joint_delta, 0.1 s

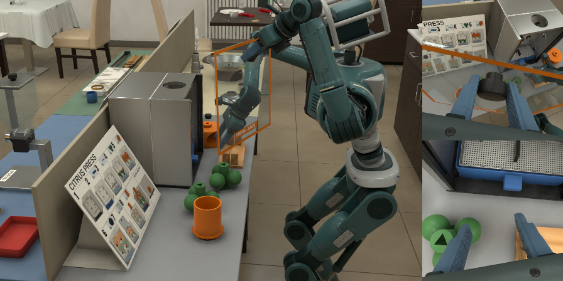R joints 109 5 -113 103 -108 70 85, 469 39 908, 52 0 -85, 27 -95 17, 57. L joints 150 76 -82 92 -65 105 4, 343 388 1325, 66 -36 -67, -48 -88 -1, 35. Torso joints 332. Base. Camera 265 1733 1685, 13 -90 -41, -99 -13 -1

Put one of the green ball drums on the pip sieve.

R483466542410632511319500 L501500501499500499500465 B500500500
